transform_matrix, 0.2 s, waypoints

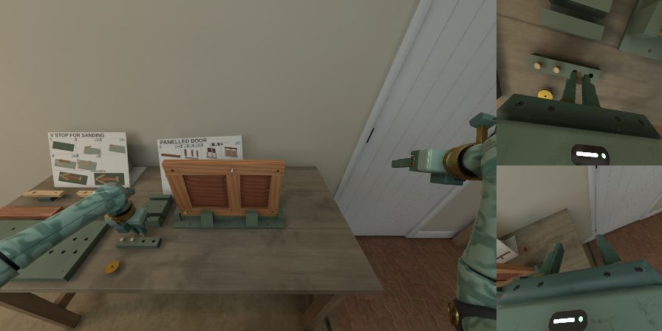R 490 -442 381, 77 -16 -62, -21 -98 0, 62. L 483 401 81, 10 1 -99, 0 -100 0, 12. Base. Head 0 36. Camera 128 0 645, 81 0 -59, 0 -100 0
right matrix: 0.607 -0.209 0.767 0.490 -0.132 -0.978 -0.162 -0.442 0.784 -0.003 -0.621 0.381; gripper: 0.062
left matrix: 0.995 0.002 0.103 0.483 0.002 -1.000 0.005 0.401 0.103 -0.005 -0.995 0.081; gripper: 0.012
base: 0.000 0.000 0.000
head: 0.000 0.629

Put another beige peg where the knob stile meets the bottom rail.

right matrix: 0.607 -0.209 0.767 0.489 -0.133 -0.978 -0.162 -0.442 0.784 -0.003 -0.621 0.381
left matrix: 0.959 0.003 0.282 0.490 0.002 -1.000 0.005 0.385 0.282 -0.004 -0.959 0.108; gripper: 0.000
